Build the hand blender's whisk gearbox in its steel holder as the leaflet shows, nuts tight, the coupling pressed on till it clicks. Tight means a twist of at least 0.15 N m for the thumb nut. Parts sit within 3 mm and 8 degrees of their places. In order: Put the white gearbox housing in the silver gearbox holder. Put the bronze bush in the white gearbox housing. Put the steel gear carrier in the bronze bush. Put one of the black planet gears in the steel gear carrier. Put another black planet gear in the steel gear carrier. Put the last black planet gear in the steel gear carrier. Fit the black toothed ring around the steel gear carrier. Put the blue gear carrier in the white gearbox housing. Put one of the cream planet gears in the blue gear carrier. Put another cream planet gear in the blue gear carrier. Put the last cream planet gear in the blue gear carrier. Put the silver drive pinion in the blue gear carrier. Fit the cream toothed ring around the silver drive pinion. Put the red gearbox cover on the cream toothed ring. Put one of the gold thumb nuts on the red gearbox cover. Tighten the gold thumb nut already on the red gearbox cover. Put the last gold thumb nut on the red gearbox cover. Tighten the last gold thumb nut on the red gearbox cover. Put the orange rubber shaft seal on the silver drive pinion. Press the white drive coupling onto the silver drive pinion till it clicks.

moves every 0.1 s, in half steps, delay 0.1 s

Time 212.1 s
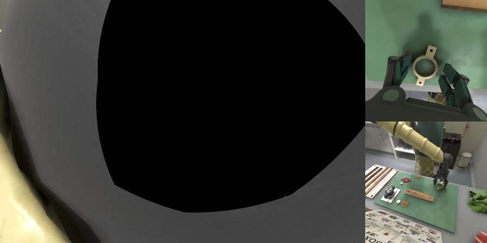C553 R458622356500600499523499403075e508509262

R498510499
hold
hold
R500500500500500500487
R499500502
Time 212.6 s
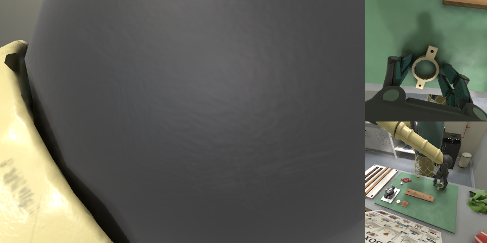C553 R458624356500600500523500403075e508510262

hold
hold
R500498500500500500488
hold
hold
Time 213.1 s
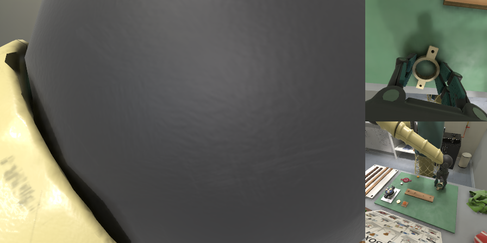C553 R458624357500600500523500403056e508510263

R498500499
hold
hold
hold
R500482500
R504462498
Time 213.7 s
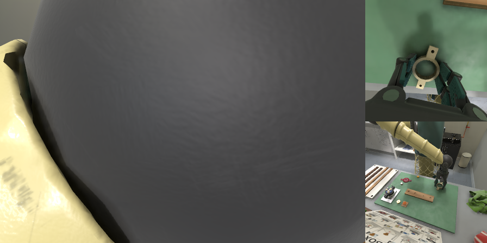C553 R458624356500600499523499403056e508510262

R520456487
R538460475500498500500
R561468461500496500500e532494433
R575476451500494500500
R583478446500494500500
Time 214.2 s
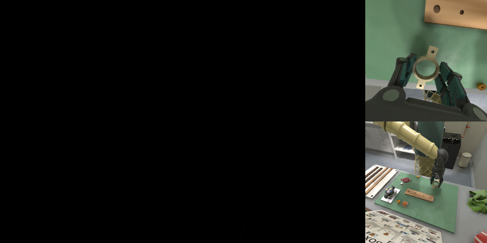C553 R468614350500600500526500403056e512506252

R584478445500494500500
R582478444498494499500
R583478446498494499500
R584478445498494499500
R584478445498494499500
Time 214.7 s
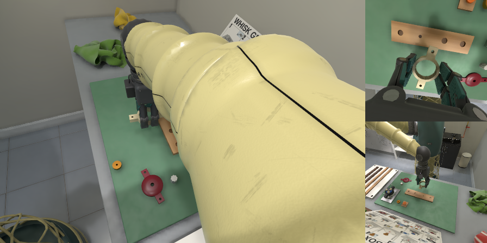C553 R492608335500600500531500405056e521506229

R583478446500494500500e518510421
R584478445500494500500e517514423
R584478445498494499500e512510427
R583478446498494499500
R583480446498494499500
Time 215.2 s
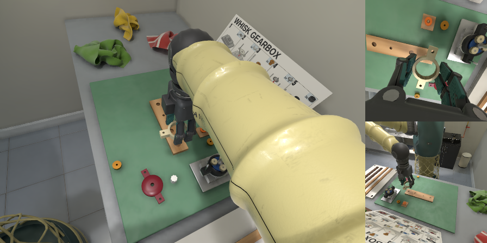C553 R515602320500600500537500407056e526508207

R583480446498494499500
R579486449500494500500
R575494451500496500500
R562502459498496499500
R546508470
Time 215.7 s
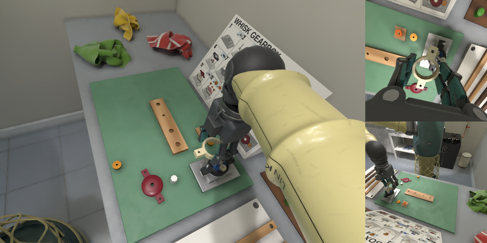C553 R537598306499600501542501409056e527511190

R525516483
R510518495
R502512501
hold
R497498501
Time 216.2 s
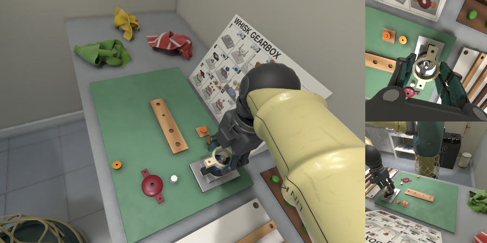C553 R543602303500600500543500410056e527514187

hold
R499498502500498500500
hold
hold
hold
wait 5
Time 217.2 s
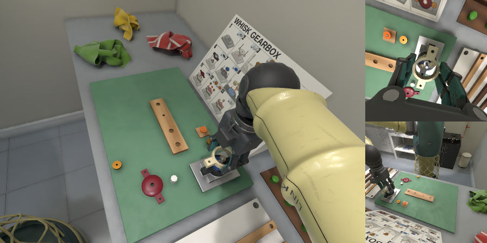C553 R543602303500600500543500410056e527514187

hold
R501504498
R501508498
R501508498
R500506500
R499504502
R499506502
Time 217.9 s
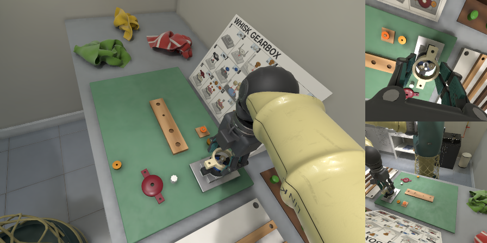C553 R543604303500600500543500410056e528514187

hold
hold
R498498499
hold
hold
R499498502
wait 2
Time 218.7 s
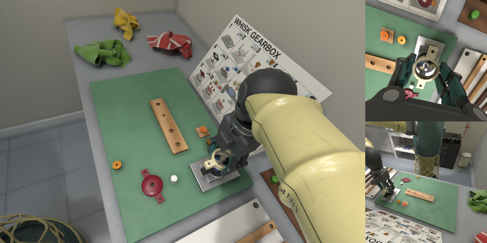C553 R543604303500600500543500410056e528515187

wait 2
R499504502
R499510502
R500512500
R498508499
hold
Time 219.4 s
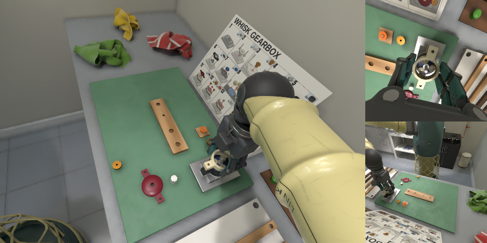C553 R543607303500600500543500410056e528515188

hold
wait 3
R499502502
R500504500e502510497
R500506500
R498506499
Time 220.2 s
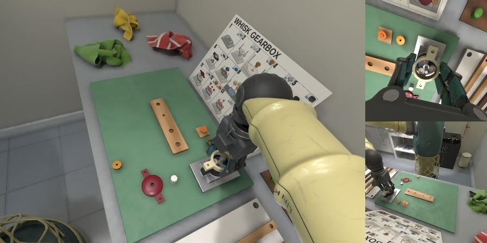C553 R543607303500600500543500410056e528516188

R499502502
R499502502
hold
hold
hold
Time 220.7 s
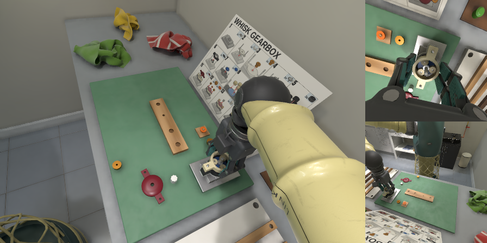C553 R543609303500600500543500410056e528517188

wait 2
R499508502
R499516502
R500512500
hold
R498500499
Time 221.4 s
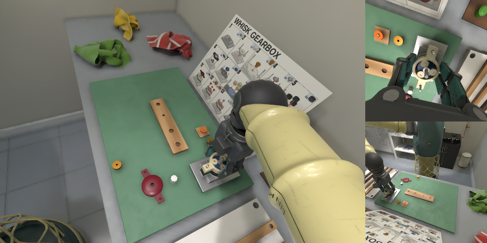C553 R543611303500600500543500410056e529518189

hold
hold
hold
R499498502500500500510
hold
hold
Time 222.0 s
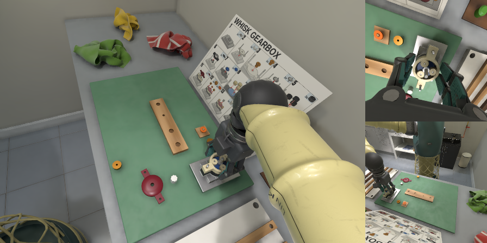C553 R543611303500600500543500410066e529518189

hold
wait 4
R498480499
R498462499500502500500
R491450499501506498500
R479450499500510500509
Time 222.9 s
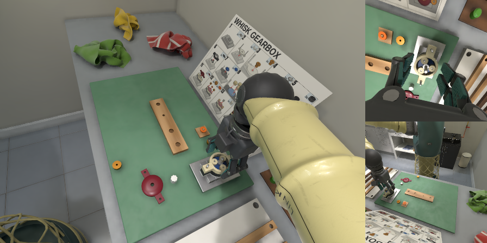C553 R543605303500600500542500409066e528516188

R459466493500524500500
R441488488500538500500
R433498482500544500500
R431502481499546502500
R431508481499546502500
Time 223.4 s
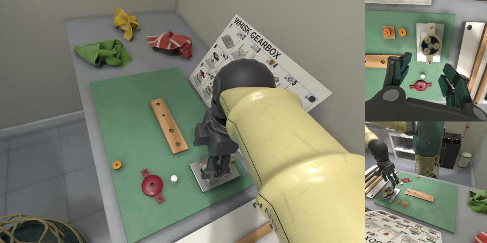C553 R529600299501600500513500401075e526510183

R430518483499544502500e498496489
R430532483502544501500e501502496
R432544484500544500500e502502501
R438550486499542502500
R442552486499538502500
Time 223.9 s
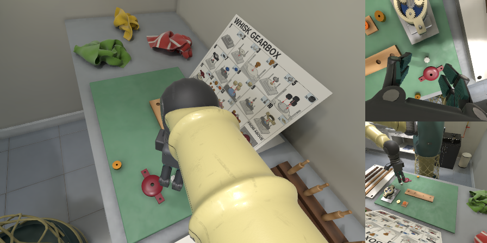C553 R510608294501600500470500405075e525509182

R453544488502530501500
R463536490502522501500
R477528495499514502500
R488522500499508502500
R494510501500502500500
